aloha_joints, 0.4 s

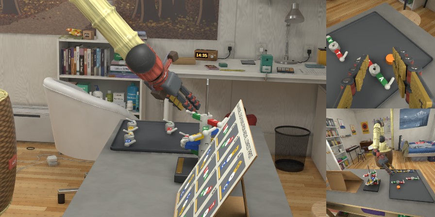R joints -1 -5 88 53 83 40 59, 683 190 140, 46 65 -61, 82 -58 0, 45. Torso joints 287. Camera 696 -1428 527, -5 97 -24, 100 6 3
[-0.019, -0.082, 1.536, 0.933, 1.455, 0.697, 1.028, 0.34, 0.287]

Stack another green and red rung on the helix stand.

[0.010, 0.299, 1.369, 0.701, 1.230, 1.006, 0.938, 0.34, 0.287]
